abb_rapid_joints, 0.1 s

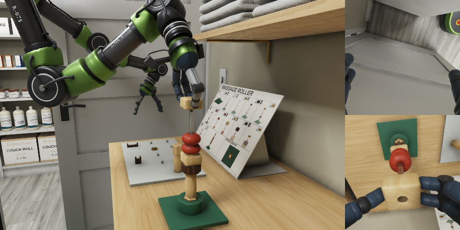R joints 34 11 117 -33 -101 -122, 439 -520 274, 18 -2 -98, 23 97 3, 37, tips 0 -28 129, 12 26 130, -12 27 130. L joints 2 48 28 -1 -116 -2, 636 241 108, 0 0 -100, -100 0 0, 126, tips 0 75 145, 12 -74 147, -12 -74 147. Torso joints 816. Base. Camera 141 -995 378, 45 87 -22, 89 -46 -1
T_ROB_R: MoveAbsJ [34.4,10.7,117.3,-32.5,-101.0,-121.5], vmax, fine, tool0;
T_ROB_R: g_MoveTo 37.3;
T_ROB_R: Set_thumb [0.0,-27.8,129.2];
T_ROB_R: Set_index [11.5,26.2,130.4];
T_ROB_R: Set_middle [-11.5,26.9,130.2];
T_ROB_L: MoveAbsJ [1.9,47.5,28.4,-1.4,-115.8,-2.1], vmax, fine, tool0;
T_ROB_L: g_MoveTo 126.1;
T_ROB_L: Set_thumb [0.0,75.2,145.4];
T_ROB_L: Set_index [11.5,-74.1,146.5];
T_ROB_L: Set_middle [-11.5,-74.1,146.5];
Set_torso [815.9];
Set_base [0.0,0.0,0.0];

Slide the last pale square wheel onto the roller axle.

T_ROB_R: MoveAbsJ [34.4,8.9,115.3,-32.2,-97.8,-119.4], vmax, fine, tool0;
T_ROB_R: g_MoveTo 22.5;
T_ROB_R: Set_thumb [0.0,-23.4,128.5];
T_ROB_R: Set_index [11.5,21.4,128.6];
T_ROB_R: Set_middle [-11.5,23.9,128.9];
Set_base [0.0,0.1,0.0];
